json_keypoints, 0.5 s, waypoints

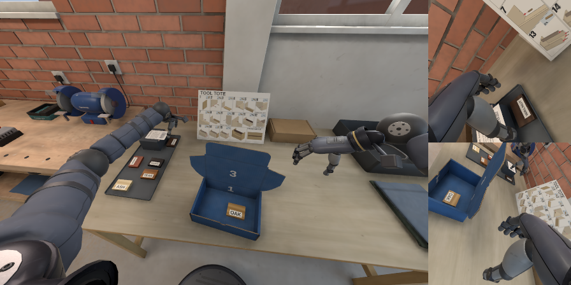R 496 -252 218, 1 0 -100, 33 95 0, 80, tips 15 -1 125, 21 94 126, 4 94 126, -13 95 122, -28 96 107. L 712 379 112, -1 24 -97, -100 -6 0, 85, tips 15 3 124, 21 -96 126, 4 -96 125, -13 -97 121, -28 -98 106. Base. Head 11 43. Camera 130 16 617, 72 15 -68, 20 -98 0
{"right": {"points": [495.7, -251.8, 338.3, 480.1, -299.3, 218.4, 512.6, -205.0, 218.3], "thumb": [15.1, -0.8, 124.6], "index": [20.8, 94.1, 125.8], "middle": [3.5, 93.9, 125.6], "ring": [-12.6, 95.0, 121.8], "little": [-27.6, 95.8, 106.7]}, "left": {"points": [713.1, 350.7, 228.4, 659.5, 376.3, 111.8, 763.9, 382.7, 112.0], "thumb": [14.7, 3.3, 124.3], "index": [21.0, -96.2, 125.6], "middle": [3.6, -96.3, 125.3], "ring": [-12.7, -97.2, 121.4], "little": [-28.0, -97.9, 105.7]}, "base": [0.0, 0.0, 0.000], "head": [0.200, 0.751]}

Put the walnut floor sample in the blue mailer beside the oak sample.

{"right": {"points": [497.1, -251.8, 337.5, 481.4, -299.1, 217.6, 513.8, -205.2, 217.5], "thumb": [15.2, -0.7, 124.7], "index": [20.7, 94.3, 125.8], "middle": [3.6, 94.0, 125.6], "ring": [-12.6, 94.4, 122.1], "little": [-28.0, 95.3, 106.9]}, "left": {"points": [717.4, 364.8, 134.4, 663.5, 390.3, 17.9, 768.0, 396.7, 18.0], "thumb": [14.8, 2.7, 124.3], "index": [21.0, -96.4, 125.6], "middle": [3.6, -96.5, 125.3], "ring": [-12.6, -97.7, 121.4], "little": [-28.0, -97.5, 105.7]}, "base": [0.1, 0.0, 0.000]}
